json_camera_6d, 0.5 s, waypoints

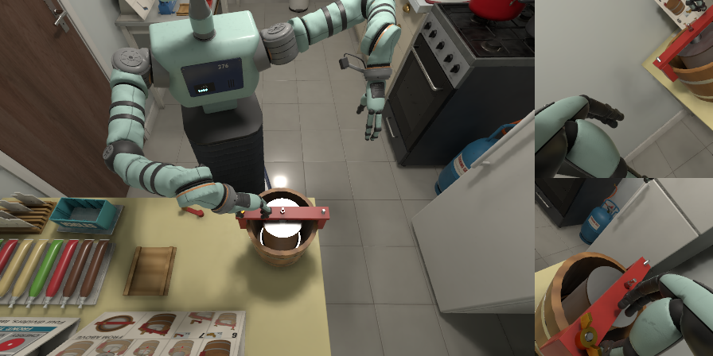R -43 92 649, 2 53 85, 100 -9 4, 42, tips 12 15 104, 18 69 105, 4 70 106. L 267 -150 698, 1 54 84, -8 -84 54, 81, tips 13 10 103, 18 -89 104, 3 -90 105. Base. Camera 1608, -2 -54 -84
{"right": {"position": [-0.043, 0.092, 0.649], "rotation": [-0.095, -0.842, 0.531, 0.995, -0.089, 0.037], "gripper": 0.042, "thumb": [0.012, 0.015, 0.104], "index": [0.018, 0.069, 0.105], "middle": [0.004, 0.070, 0.106]}, "left": {"position": [0.267, -0.150, 0.698], "rotation": [-0.996, 0.078, -0.035, -0.084, -0.837, 0.541], "gripper": 0.081, "thumb": [0.013, 0.010, 0.103], "index": [0.018, -0.089, 0.104], "middle": [0.003, -0.090, 0.105]}, "base": [0.000, 0.000, 0.000]}

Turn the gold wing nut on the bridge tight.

{"right": {"position": [-0.053, 0.067, 0.666], "rotation": [-0.231, -0.823, 0.518, 0.973, -0.201, 0.113], "gripper": 0.052, "thumb": [0.011, 0.005, 0.104], "index": [0.017, 0.070, 0.105], "middle": [0.004, 0.070, 0.106]}, "left": {"position": [0.267, -0.150, 0.698], "rotation": [-0.996, 0.079, -0.034, -0.085, -0.837, 0.541], "gripper": 0.081, "thumb": [0.013, 0.010, 0.103], "index": [0.018, -0.089, 0.104], "middle": [0.003, -0.090, 0.105]}, "base": [0.000, 0.000, 0.000]}
